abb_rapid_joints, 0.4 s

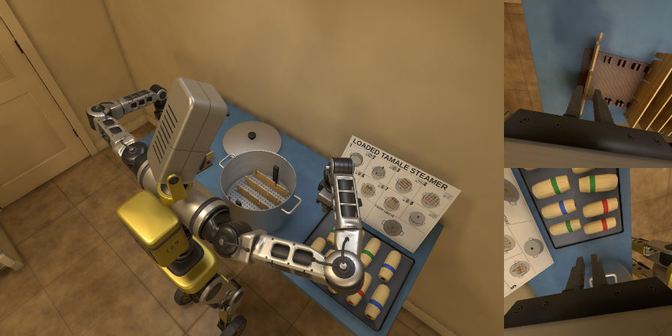R joints 134 72 -122 112 -74 95 -52, 375 -339 254, 0 1 -100, -100 0 0, 14. L joints 99 89 -110 86 91 -79 -12, 357 553 99, 0 0 -100, -17 -99 0, 20. Torso joints 471. Base. Camera -181 -513 1109, 47 43 -77, 66 -75 -2
T_ROB_R: MoveAbsJ [133.9,71.8,-121.6,112.4,-74.1,94.8,-52.5], vmax, fine, tool0;
T_ROB_R: g_MoveTo 13.8;
T_ROB_L: MoveAbsJ [98.9,88.8,-109.8,86.3,90.8,-79.1,-12.4], vmax, fine, tool0;
T_ROB_L: g_MoveTo 20.3;
Set_torso [470.9];
Set_base [0.0,0.0,0.0];

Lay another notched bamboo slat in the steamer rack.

T_ROB_R: MoveAbsJ [133.9,71.7,-121.6,112.4,-74.2,94.9,-52.3], vmax, fine, tool0;
T_ROB_L: MoveAbsJ [97.8,88.5,-110.4,86.0,91.0,-77.4,-12.3], vmax, fine, tool0;
